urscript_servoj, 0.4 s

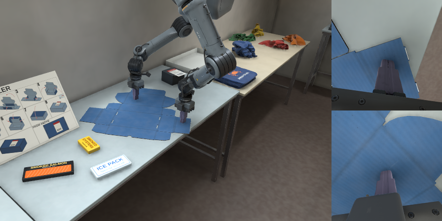R joints 26 6 -59 53 -43 -53 21, 386 -40 16, 0 0 -100, 95 -31 0, 0. L joints -39 5 -42 90 36 -51 83, 39 58 15, 0 0 -100, -97 25 0, 0. Torso joints 698. Base. Camera -369 1272 818, 34 -79 -51, -91 -42 5
servoj([0.4455, 0.1107, -1.0371, 0.9174, -0.7587, -0.9189, 0.3674]) # right
rq_move(255) # right
servoj([-0.6780, 0.0838, -0.7398, 1.5684, 0.6308, -0.8860, 1.4547]) # left
rq_move(255) # left
set_torso([0.698])
set_base([0.000, 0.000, 0.0000])

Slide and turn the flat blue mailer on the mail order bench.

servoj([0.4479, 0.1731, -1.0383, 1.0788, -0.9228, -0.9725, 0.3376]) # right
rq_move(245) # right
servoj([-0.6434, 0.1832, -0.7786, 1.7399, 0.6792, -1.0430, 1.2734]) # left
rq_move(241) # left
set_base([0.000, 0.000, -0.0002])
